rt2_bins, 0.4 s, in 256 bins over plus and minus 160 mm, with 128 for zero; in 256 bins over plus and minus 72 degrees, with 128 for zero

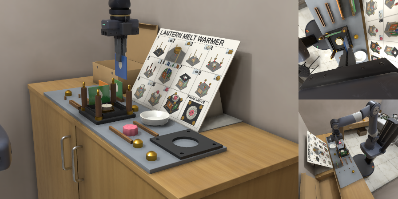R 539 -30 199, 0 0 -100, 100 -1 0, 3. Base. Camera -37 -1075 414, 53 80 -29, 84 -55 1

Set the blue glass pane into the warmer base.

0 129 128 111 128 128 128 255 128 128 128
